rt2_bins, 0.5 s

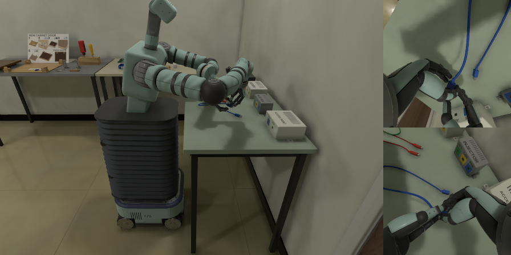R 484 -111 900, -54 -1 -84, 75 43 -50, 8, tips 12 29 105, 20 49 105, 6 49 105. L 467 -107 893, 90 3 -43, 41 26 87, 28, tips 13 -19 104, 20 -59 105, 5 -59 105. Base. Camera 277 -1131 1343, 0 87 -50, 100 0 0

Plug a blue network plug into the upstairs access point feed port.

0 128 128 128 128 128 128 255 128 128 128 128 128 128 128 128 128 128 128 128 128 128 128 202 128 123 128 128 133 128 128 134 128 128 128 128
